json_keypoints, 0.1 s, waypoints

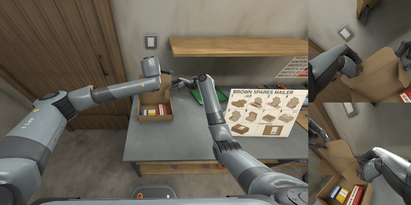R 679 -119 981, -13 81 -57, 98 18 3, 6, tips 15 40 120, 25 63 124, 6 62 123, -14 42 57. L 681 0 1080, 35 1 -94, -94 -3 -35, 0, tips 17 -44 121, 24 -57 124, 6 -57 124, -14 -43 57. Base. Head -1 47. Camera 128 1 1426, 69 -1 -73, -1 -100 0
{"right": {"points": [695.1, -216.3, 1048.9, 666.4, -121.1, 980.5, 691.9, -116.4, 981.2], "thumb": [15.0, 40.0, 119.8], "index": [25.0, 63.3, 124.0], "middle": [5.6, 61.6, 123.0], "ring": [-13.5, 42.3, 56.5]}, "left": {"points": [639.0, -1.2, 1192.1, 671.7, -0.6, 1076.2, 690.4, 0.0, 1083.2], "thumb": [16.5, -43.6, 120.6], "index": [24.4, -56.5, 123.7], "middle": [5.6, -56.7, 123.5], "ring": [-13.6, -43.0, 56.7]}, "base": [0.0, 0.0, 0.000], "head": [-0.009, 0.815]}

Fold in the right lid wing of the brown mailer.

{"right": {"points": [683.4, -258.9, 1038.5, 640.1, -168.2, 969.3, 682.2, -157.7, 970.5], "thumb": [16.5, 27.5, 122.5], "index": [26.1, 70.1, 123.6], "middle": [5.6, 68.5, 123.5], "ring": [-13.5, 40.8, 61.5]}, "left": {"points": [643.1, -4.2, 1182.8, 673.2, -3.2, 1066.2, 692.1, -2.7, 1072.8], "thumb": [21.5, -69.9, 106.0], "index": [23.3, -41.0, 117.3], "middle": [5.6, -41.0, 115.3], "ring": [-13.4, -42.6, 56.7]}, "head": [-0.024, 0.813]}
